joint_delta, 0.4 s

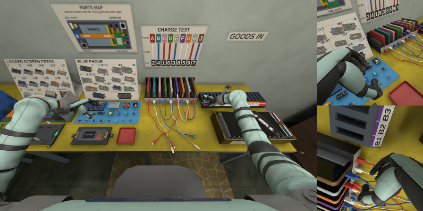R joints 30 33 -1 66 100 -87 140, 575 -283 904, 52 85 -11, -8 -8 -99, 15, tips 14 20 91, 14 58 92, 5 37 62. L joints 2 53 10 116 107 -82 41, 395 299 1010, -12 -56 -82, -98 20 0, 16, tips 14 -20 91, 14 -60 92, 5 -36 63. Torso joints 318. Base. Head 0 49. Camera 98 0 1441, 62 0 -79, 0 -100 0

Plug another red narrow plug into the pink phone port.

R514549474565512390497499t500501500i500500500m500501500 L501498497502495501502498t501499500i500505500m499500500 B500500500
